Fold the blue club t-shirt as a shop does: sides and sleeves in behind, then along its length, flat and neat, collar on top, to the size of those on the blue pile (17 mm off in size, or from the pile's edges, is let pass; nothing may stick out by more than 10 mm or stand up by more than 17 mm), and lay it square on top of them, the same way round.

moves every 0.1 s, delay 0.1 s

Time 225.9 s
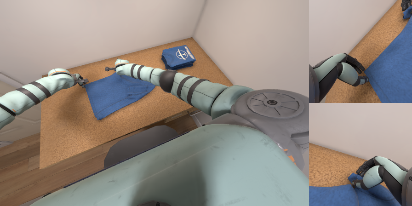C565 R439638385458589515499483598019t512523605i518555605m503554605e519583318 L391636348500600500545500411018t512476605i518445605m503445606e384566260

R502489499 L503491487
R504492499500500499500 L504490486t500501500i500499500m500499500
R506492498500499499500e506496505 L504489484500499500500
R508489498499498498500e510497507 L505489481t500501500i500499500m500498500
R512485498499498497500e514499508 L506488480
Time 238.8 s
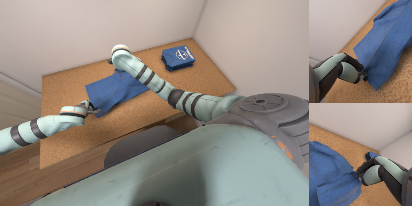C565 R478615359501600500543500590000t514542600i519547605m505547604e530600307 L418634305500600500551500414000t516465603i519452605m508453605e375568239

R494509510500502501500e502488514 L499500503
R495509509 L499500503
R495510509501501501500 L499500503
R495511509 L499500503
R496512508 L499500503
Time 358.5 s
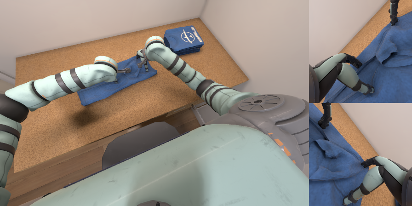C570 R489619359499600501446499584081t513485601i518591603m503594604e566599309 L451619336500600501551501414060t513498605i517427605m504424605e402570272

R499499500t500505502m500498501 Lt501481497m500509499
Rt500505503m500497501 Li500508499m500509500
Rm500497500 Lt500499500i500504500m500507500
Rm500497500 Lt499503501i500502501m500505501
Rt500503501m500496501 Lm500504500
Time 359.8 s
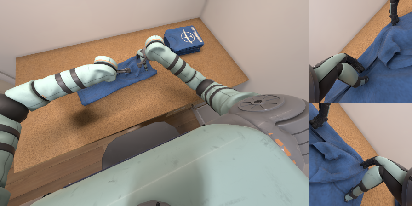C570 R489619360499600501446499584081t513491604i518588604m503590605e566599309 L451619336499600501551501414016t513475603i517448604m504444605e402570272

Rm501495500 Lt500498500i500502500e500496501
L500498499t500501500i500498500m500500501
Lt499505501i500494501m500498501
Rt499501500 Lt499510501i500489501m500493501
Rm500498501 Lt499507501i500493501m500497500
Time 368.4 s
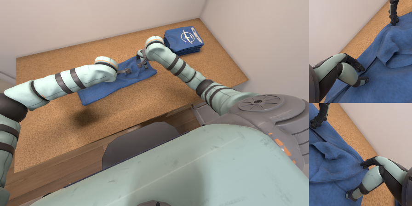C570 R489620360499600501446499584081t513495603i518588604m503589605e566599309 L451619336499600501551501414020t513477604i517448605m504440605e402569272

R500496500 Li501497500m500501500
R500496499 L500498499t500503500i501495500
R501494499t500497501 L500497499i500494500
R501490499t500496501m500499500 L500493499i500495500
R500486498 L500490499
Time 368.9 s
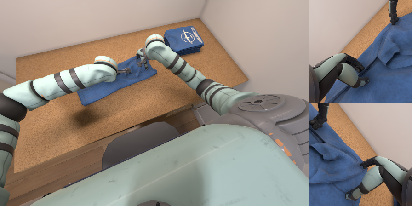C570 R489618360499600501446499584081t513493604i518588604m503590605e566598309 L451618336500600501551501414025t513479604i518443605m504441605e402569272

R500484499 L500488499i500499500
R500484499 L500488499
R500484499 L500488499
R500485499 L500489498
R500490499500499500500 L500492498
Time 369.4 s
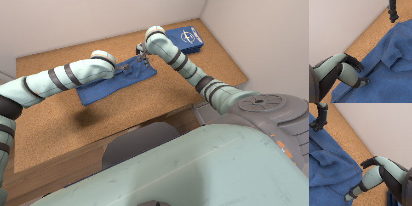C570 R489610360499600501446499584081t513491604i518588604m503589605e565596312 L451613336499600501551501414027t513480604i518441605m504441605e401566273

R499495498i500498501 L499496498t500501500
R499496498500498500500t500501500m500498500 L497497497
R499496497500496500500t500503501i500497501m500497500 L495496496t500502500i500498500m500498500
R499495496500495500500t500506501i500495501 L493494495
R499494495500494500500t500515503i500489502m500495501 L492493494499500500500t500503500i500497500m500497500
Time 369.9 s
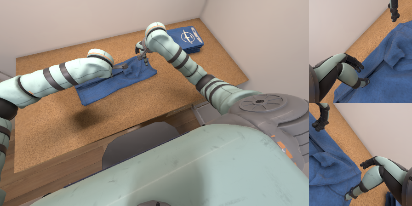C570 R489608359499600500442499582081t513493604i518585605m503587605e565595313 L449611334499600501551501414029t512481604i518440605m504440605e400565272

R499493495500493500500t500503500i500498500m500496500 L491493493
R499493495500492500500t500508501i500497501m500496500 L490492492t500503500i500497500m500497500
R499493494500492500500t500495499i500503499m500499500 L489492491i500498500
R499493494500491500500t500499499i500499499m500495500 L488491491t500503500i500497500m500497500
R498492494500491500500i500500499 L488491491
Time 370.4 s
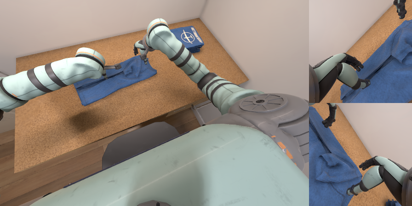C570 R488605356499600500431499572068t513500606i518580606m504582605e566594314 L443607331500600500551501414036t512484604i518436605m503436605e394563269

R498492494500491500500t500503499i500497499m500495500 L489491491t500503500i500497500m500498500
R498492494500491500500i500497500m500495500 L489491492
R498492494500491500500t500504500i500494500m500495500 L488492492t501503500i500498500m500498500
R499492494499491500500t500504500m500495500 L488492491t501503500i500498500m500498500
R499493494499491500500t500505500i500494500m500495500 L488491491i500498500m500497500
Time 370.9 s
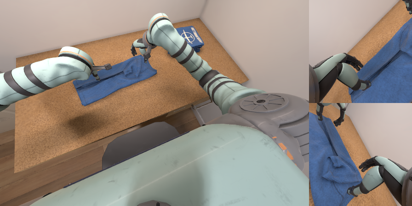C570 R487601354499600500419499559058t513503605i518575606m504574605e567591316 L437603326500600500551501414043t513488604i518433605m503433605e388560263

R499493494500492500500m500495500 L489491492t500503500i500498500
R499492494500492500500t500504500i500496500m500495500 L490492492i500498500m500498500
R499493495500493500500t500504500i500496500m500495500 L490493492t500503500i500498500m500498500
R499494496500494500500t500504500i500496500m500495500 L492493493i500498500
R499495496500495500500t500504500i500495500 L494494495i500498500m500498500
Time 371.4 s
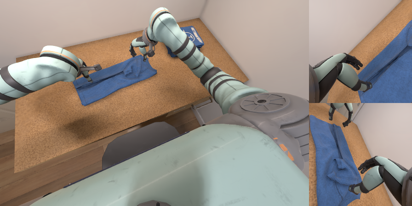C570 R487598351499600500411499546045t513509605i518568606m504566606e568589318 L431599322500600500551500414050t513492604i518430605m503430605e383556258

R499496497500496500500t500504500 L495495496
R500497498500497500500t500504500 L496496497
R500498498t500509499i500493499m500496499
Rt500501500i500499500m499500500
Rt499500500i500501500m500501500
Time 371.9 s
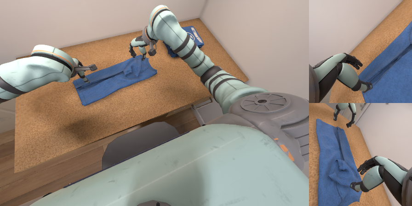C570 R486597350499600500409500541031t513517604i518561605m504562605e568588319 L429598321500600500551500414052t513493604i518428605m503428605e381555255

R501498499t500498500
Rt500499500
hold
L502499500
L505501502
L509503505
L512505508
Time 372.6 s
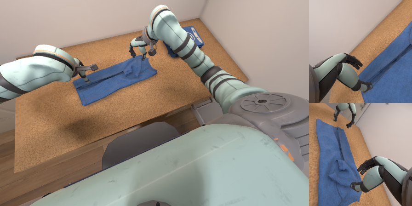C570 R486597350499600500409500541035t513516604i518563605m504563605e568588319 L430599322500600500551500414052t513493604i518428605m503428605e382555257

L515508511
L518510512
L518511512
L517512512i500501500m500501500
L515513510
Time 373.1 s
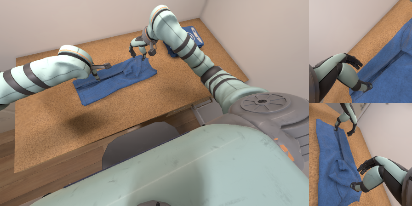C570 R486597350499600500409500541035t513516604i518563605m504563605e568588319 L438604328499600500551500414052t513493604i518428605m503428605e389560264

L513514508t500499500
L511514507
L510514505
L507514504
L504513503
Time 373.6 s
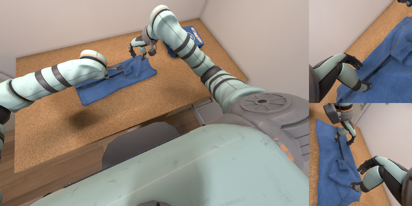C570 R486597350499600500409500541035t513516604i518563605m504563605e568588319 L445613333499600500551500414051t513492604i518429605m503429605e397566269

L503511501
L502508499
L501505499
L500503499t500501500
hold
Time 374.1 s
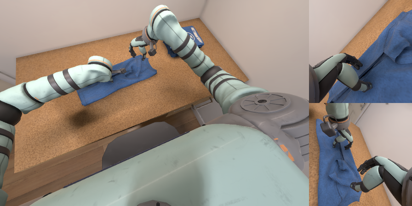C570 R486597350499600500409500541035t513516604i518563605m504563605e568588319 L446619335499600500551500414051t513492604i518429605m503429605e399569269

Lt500503500i500498500m500498500
L501499498i500497500m500497500
L501499497m500497501
L501499497t500506500i500495500m500494501
L501499497t500505500m500496501
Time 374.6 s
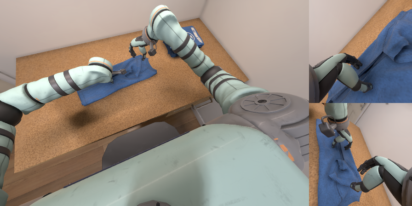C570 R486597350499600500409500541035t513516604i518563605m504563605e568588319 L446619334499600500551500414055t513494604i518427605m503427605e399570269

L501499497t500508500i499493500m500493500
L501499498t500505500i499495500m500495500e499497502
L501499498t500508500i499493500m500492500
L501499498t500506500m500493500
L501499497t500507499i500495499m501492499
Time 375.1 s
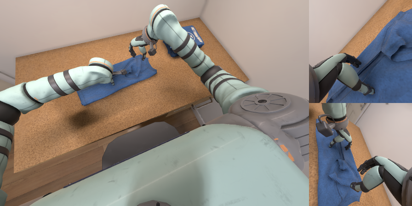C570 R486597350499600500409500541035t513516604i518563605m504563605e568588319 L447619333499600500551501414074t512504604i517417605m503418605e399569269

L501499497t501507498i501497500m501491499
L501499497i501499500
L501499497t501505498i501499500m500494499
L501498497t500501500
Lt499499501i500499500m500498500
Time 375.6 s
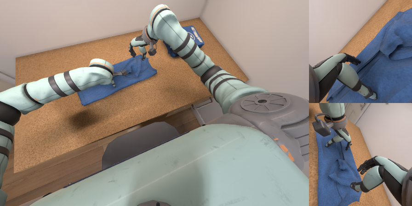C570 R486597350499600500409500541035t513516604i518563605m504563605e568588319 L448619332499600500551500414081t513512602i518413605m504408604e399569269

L501499498i500499500m499502501
Lt500498501m499504501
hold
Lm500503500
Lm500503500
Lt500499500
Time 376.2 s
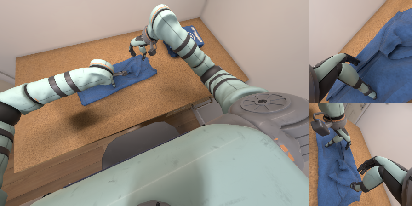C570 R486597350499600500409500541035t513516604i518563605m504563605e568588319 L448619332499600500551500414081t513510603i518412604m503411605e399569269

Lm500502501
hold
hold
L500493499
L500489499
L500488498
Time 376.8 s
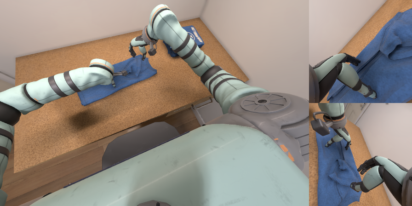C570 R486597350499600500409500541035t513516604i518563605m504563605e568588319 L448618332499600500551501414081t513509603i518412604m503412606e398569269

L500487499m500499500
R499499498500499500500 L500487499
R498500497 L500488499
R496501496500498500500 L500492499
R495503495500497500500t500499500i500501500m500501500e493505497 L499496499
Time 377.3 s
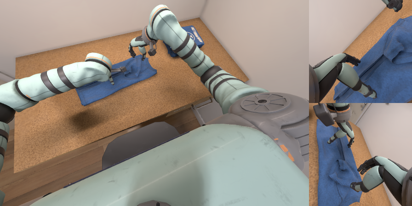C570 R486597350499600500409500541035t513516604i518563605m504563605e568588319 L448612332499600500551500414081t513509603i518412604m503412606e398566270

R494505493500497500500 L498498498
R493506492500496500500i500501500 L498498497
R491508491500495500500t500499500 L497498497
R491510491500494500500t500498500i500501500m500501500 L496498497
R492510492500494500500 L495497496
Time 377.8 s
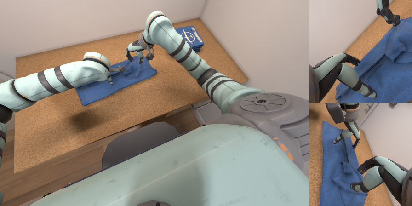C570 R482601346500600499406500534037t513515604i518564605m504564605e565591317 L447611331499600500551500414081t513509603i518412604m503412606e397565270

R492510492500495500500i500502500m500501500 L494497495
R493511492500495500500i500501500m500501500 L494497495
R494511493501494500500t500499500i500501500m500501500 L493496495
R495512494501494500500i500501500m500501500 L492496494
R496512495500494500500t500498500m500501500 L491496494
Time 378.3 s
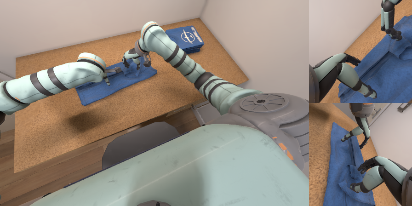C570 R478608343500600500403500523040t513513604i518566605m504566605e563594315 L443610329499600500551500414081t513509603i518412604m503412606e394565267

R496512496500494500500i500501500m500501500 L490496494
R497512497500495500500i500501500m500501500 L491496493
R498511497500495500500i500501500m500501500e495506494 L490496493
R499510498500495500500i500501500m500501500 L491496494
R500508498500496500500 L491496494
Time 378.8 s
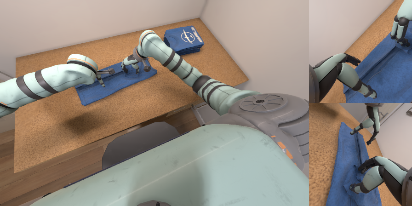C570 R476615341500600500401500512043t512511604i518567605m504567605e561597312 L438609326500600500551500414081t513509603i518412604m503412606e389563263

R500506499 L491496494
R500504499500498500500 L491496493
R500502499t500498500i500501500m500501500 L491496493
R501501499500498500500m500502500 L490496494
R501501500500498500500t500497500i500503500m500504500 L490496494
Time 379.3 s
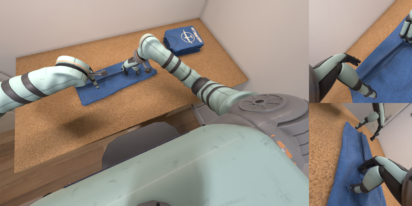C570 R476619341500600499400500507044t513511604i518568605m504568605e561598311 L433608323500600500551501414081t513509603i518412604m503412606e385561258

R502500500500497500500i500504500 L491496494
R503500500500495500500t500496500m500504500 L491496494
R503500501500495500500t500494500i501505500m500505500 L491496494
R502500501500495500500t499494500 L490496494
R502500501500496500500t499493500i501506500m500506501 L491496494
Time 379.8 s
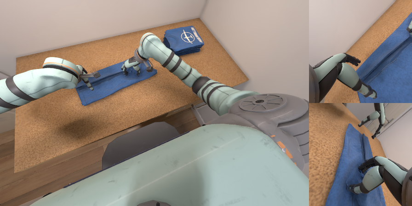C570 R476619341500600500400500500051t513508604i517571605m503571605e561597312 L427606320500600500551500414081t513509603i518412604m503412606e381560253

R503500500500496499500t499494500 L491496494
R503500500500496499500t499493500i500506500m500507501 L492496495
R503500501500496500500t499493499i500506499m500507500 L493497495
R503500501500496500500m500507499 L494497495
R502500500500497500500t500496499i500504499m500507499 L494497496
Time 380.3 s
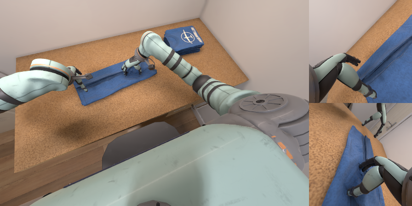C570 R477619342500600500400500493066t512499604i518579605m504577605e561596313 L422605317500600500551500414081t513509603i518412604m503412606e378558248

R502500500500498500500t500500501 L495497497
R502500500500498499500t500503501i500501500m500504500 L496497497
Ri500499501m500502501 L497498497
Rt500507501i500493501m500498501 L498498497
Rt501515501i499486502m500493501 L498498498
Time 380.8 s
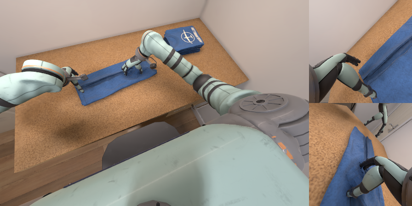C570 R478619343500600500401500488071t512499605i518582605m504582605e562596314 L420604316500600500551500414081t513509603i518412604m503412606e376556245

Rt501525499i499481500m500490500
Rt501523498i500483500m500490500
Rt501513497i500488498m500491499
Rt500508497i500488498m500487499
Rt500501500i500491499
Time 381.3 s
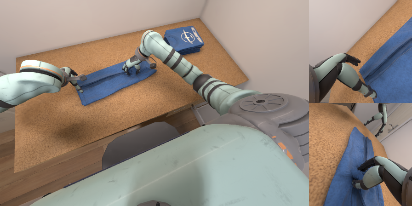C570 R478619343500600500401500488032t513524604i517565605m504572605e562596314 L419604315500600500551500414081t513509603i518412604m503412606e376556245

Rt500497501i500495500m500493500
Rm500496500
hold
Rt499498500
R501499500t499498500
R501495500t499498500
R501491499t500498501m500499501
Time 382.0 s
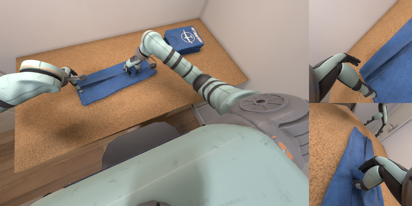C570 R478619343500600500401500488025t513522604i517558605m504562604e562595314 L419604315500600500551500414081t513509603i518412604m503412606e376556245

R501488499i500500501
R501487499
R501487499m500499500
R501488499t500501500i500499500m500498500
R501491500500501500500
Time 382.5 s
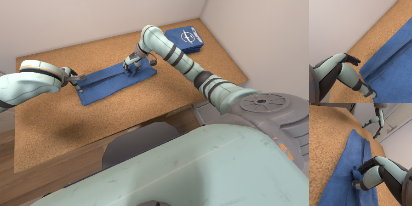C570 R478613342500600500401500488027t513520605i517558606m504561605e562593316 L419604315500600500551500414081t513509603i518412604m503412606e376556244

R501495500500502500500t500497500i500503500m500501500
R501497501500504501500t500491500i500509500m500507500
R502497501500506501500t500498500i500503500m500501500e499504497
R503496502500508500500t500495500i500505500m500505500
R503495503500510500500t500499500i500501500m500501500
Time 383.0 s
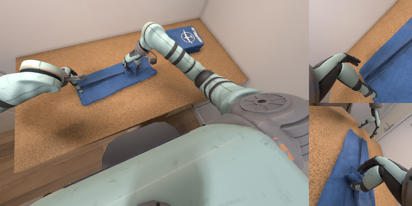C570 R479611343500600500400500495035t513515605i517563606m504563605e563592316 L419604315500600500551500414081t513509603i518412604m503412606e376556244

R503494504500513500500t500493500i500507500m500507500
R503494504500514500500t500499500i500501500m500501500
R504494504500515500500t500494500i500506500m500505500
R504493505500515500500t500498500i500501500m500501500
R504493505501515500500t500493500i500507500m500507500
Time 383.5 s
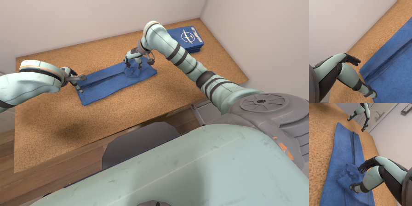C570 R480609345500600499402500519044t513511605i517568606m504568605e565593316 L419604315500600500551500414081t513509603i518412604m503412606e376556244

R504493504501516500500t500498500i500502500m500503500e499502498
R504494504500516500500t500493500i500507500m500507500e498502498
R504494505500515500500t500496500i500503500m500503500e497500500
R504493505500515500500t500492500i500508500m500508500
R504493505500515500500t500496500i500504500m500504500
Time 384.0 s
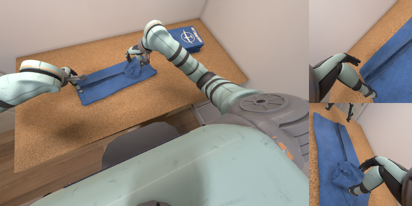C570 R482606349500600499412500547059t512504605i517575606m503575606e565593315 L419604315500600500551500414081t513509603i518412604m503412606e376556244

R503493504500515500500t500492500i500508500m500508500
R503493504500514500500t500496500i500504500m500504500
R504494504501513500500t500494499i500506499m500506500
R503495503501511500500
R502496502500509499500m500504499
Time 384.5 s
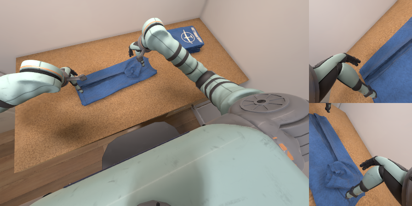C570 R484603352499600500428500570077t512495605i518585606m503584606e564593316 L419604315500600500551500414081t513509603i518412604m503412606e376556244

R502496501500507499500
R502497501500504500500m500501500
R501498500500502500500
hold
hold
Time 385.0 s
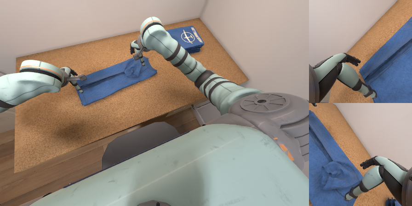C570 R485602353500600500437500578081t512492604i518587605m503588605e563592316 L419604315500600500551500414081t513509603i518412604m503412606e376556244

hold
R500499497500499500500t500501500i500499500m500498500
R499499495500497500500
R498499494500496501500t500502500i500498500m500498500
R497500493500495501500t500505501i500498501
R496501492500493500500t500504500i500497500m500498500
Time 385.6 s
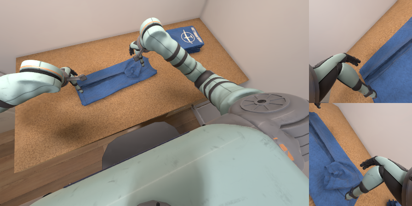C570 R484602351500600500434500575079t512494604i518585605m503586605e563593316 L419604315500600500551500414081t513509603i518412604m503412606e376556244

R495501491500491500500t500504501i500497501m500499500
R494502490500490501500t501514501i500491501m500495500
R495503490500489501500t500502500i500497500
R495504490500489500500t500501499i500499499m500495500
R495505490500489500500t500499499i500501499m500495500
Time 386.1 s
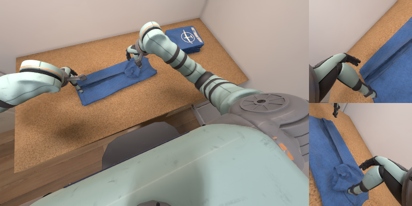C570 R481604347499600500422499563062t513504606i517577607m503581605e563593315 L419604315500600500551500414081t513509603i518412604m503412606e376556244

R496505491500488500500t500502499i500498499m500495500
R497506492500488501500t500504500i500497500m500495500
R497506493500489501500t500505500i500496500m500495500
R497507493501489500500i500495500m500495500e498505496
R497508494500489500500t500504500m500495500
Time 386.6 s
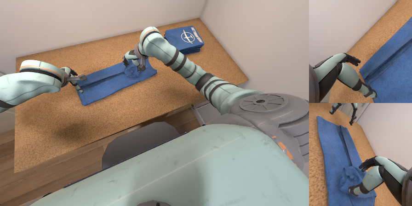C570 R478608342499600500410499544056t513506605i517576605m503574605e564594314 L419604315500600500551500414081t513509603i518412604m503412606e376556244

R498508495500489501500t500504500i500496500m500495500
R498508495500488501500t500504500i500495500m500495500
R499509496500489500500t500504500i500495500m500495500
R500509497500490500500t500504500i500495500m500495500
R500508498500491500500t500504500i500495500m500496500
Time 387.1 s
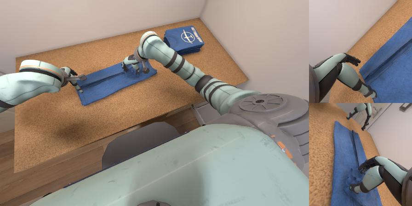C570 R477613340499600500403499524043t513512605i517568605m504566605e564596313 L419604315500600500551500414081t513509603i518412604m503412606e376556244

R500506499500492501500t500504500i500495500m500497500
R500505499500494501500i500497500
R500504499501496500500t501518496i500488498m500493498
R500502499500497500500t503531489i500479494m500488496
R501500499500498500500t503531487i500479493m500488496
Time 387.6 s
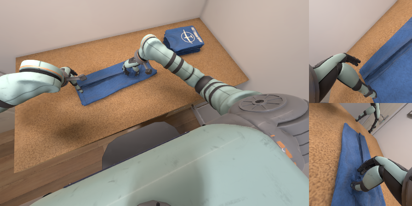C570 R476618339498600500401498510028t513520604i517560605m504560605e564597312 L419604315500600500551500414081t513509603i518412604m503412606e376556244

R501499499500498500500t501513495i500492497m500495499
R501499499500497500500t499494503i500504502m500504502
R501499499500496500500t499479505i500515503m500512503
R501498499500496500500t499482505i500510502m500507502
R501498499500496500500t499483503i500511501m500508501
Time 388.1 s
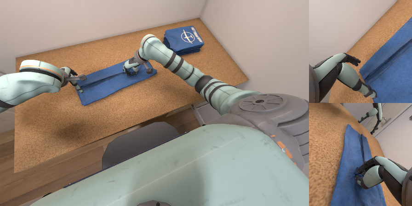C570 R476618339498600499400498504012t513530602i518554604m503556604e564596312 L419604315500600500551500414081t513509603i518412604m503412606e376556244

R501499499500495500500t499495501i500501500m500501500
R501499499500496500500t500493500i500505500m500505500
R501499499500496500500t500498500i500501500m500501500
R501499499500496499500t500492500i500506500m500506500
R501499499500497499500t500495500i500502500m500502500
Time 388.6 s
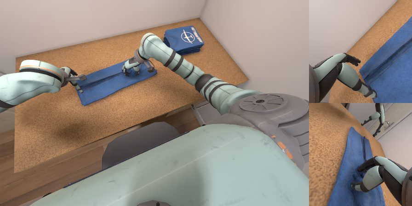C570 R477618339498600499400498496036t513515604i518564605m503564605e564595314 L419604315500600500551500414081t513509603i518412604m503412606e376556244

R501499499501498500500t500489499i500507500m500507500
R501498499500498500500t500494499i500502500m500502500
R501498499500497500500t500490499i500507500m500507500
Rt500496500i500504500m500504500
R501499499500499500500t500495500i500509500m500509500
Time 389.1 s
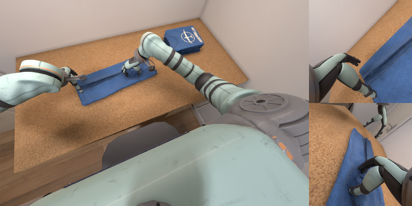C570 R477618339499600499400499491052t513505604i518570605m503570605e564594314 L419604315500600500551500414081t513509603i518412604m503412606e376556244

R501499499500499500500t500497501m500507500
hold
hold
hold
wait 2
R500494499
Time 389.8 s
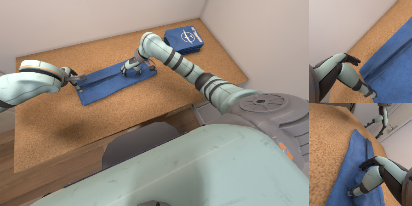C570 R477618339499600500401499489066t513499605i518578605m503578605e564594314 L419604315500600500551500414081t513509603i518412604m503412606e376556244

R500489499
R501487499
R501487500e497497503
R501487500
R500488499
